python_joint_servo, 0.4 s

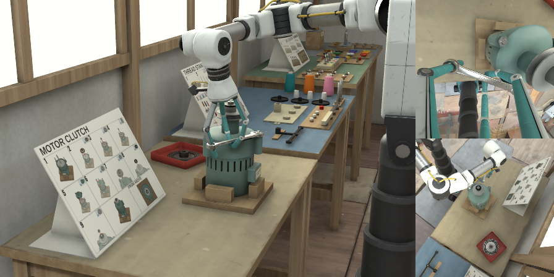R joints 82 30 -92 96 -96 98 7, 446 -91 199, -13 -20 -97, -50 -83 24, 38, tips 0 -65 200, 6 2 199, -4 3 198. Torso joints 405. Base. Camera 59 1417 696, 28 -91 -29, -96 -29 1
arm.servo_j([1.429, 0.526, -1.603, 1.670, -1.682, 1.715, 0.130])
arm.gripper.move(0.038)
arm.move_thumb(0.000, -0.065, 0.200)
arm.move_index(0.006, 0.002, 0.199)
arm.move_middle(-0.004, 0.003, 0.198)
torso.move(0.405)
base.move(0.000, 0.000, 0.000)

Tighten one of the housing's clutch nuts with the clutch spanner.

arm.servo_j([1.432, 0.516, -1.609, 1.683, -1.689, 1.720, 0.116])
arm.gripper.move(0.023)
arm.move_thumb(0.000, -0.062, 0.200)
arm.move_index(0.003, 0.002, 0.198)
arm.move_middle(0.002, 0.003, 0.197)
